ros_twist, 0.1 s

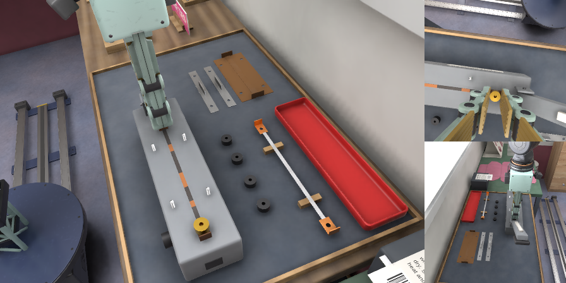R 583 -341 887, 0 0 -100, 0 100 0, 20. Camera 562 -781 1245, 16 67 -72, 94 -34 -11

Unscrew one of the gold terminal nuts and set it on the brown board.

twist: {linear: {x: 0.000, y: 0.000, z: 0.000}, angular: {x: 0.00, y: 0.00, z: 0.00}}
gripper: {position: 0.000}
